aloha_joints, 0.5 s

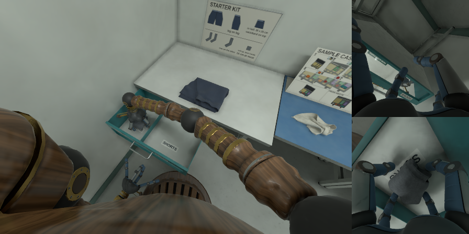R joints -31 57 -72 45 55 -77 90, 533 378 647, 1 4 -100, 96 -27 0, 114, tips 0 -67 179, 67 0 178, 0 67 179, -67 0 179. L joints 8 -39 22 69 133 -73 -147, 233 286 515, 94 -34 -5, -5 2 -100, 30, tips 0 25 179, 146 0 158, 0 -24 179, -144 0 159. Torso joints 285. Base. Head 10 58. Camera 100 15 1515, 52 9 -85, 18 -98 0
[0.135, -0.673, 0.378, 1.212, 2.330, -1.278, -2.569, 0.15, 0.000, 0.025, 0.179, 0.146, 0.000, 0.158, 0.000, -0.024, 0.179, -0.144, 0.000, 0.159, -0.537, 1.003, -1.255, 0.793, 0.958, -1.340, 1.569, 0.58, 0.000, -0.067, 0.179, 0.067, 0.000, 0.178, 0.000, 0.067, 0.179, -0.067, 0.000, 0.179, 0.285, 0.000, 0.000, 0.000, 0.176, 1.014]

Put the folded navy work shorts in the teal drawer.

[0.135, -0.673, 0.378, 1.212, 2.330, -1.278, -2.569, 0.15, 0.000, 0.026, 0.179, 0.146, 0.000, 0.158, 0.000, -0.025, 0.179, -0.147, 0.000, 0.157, -0.517, 1.009, -1.252, 0.839, 0.952, -1.373, 1.584, 0.59, 0.000, -0.067, 0.179, 0.067, 0.000, 0.178, 0.000, 0.067, 0.179, -0.067, 0.000, 0.179, 0.285, 0.000, 0.000, 0.000, 0.173, 1.014]
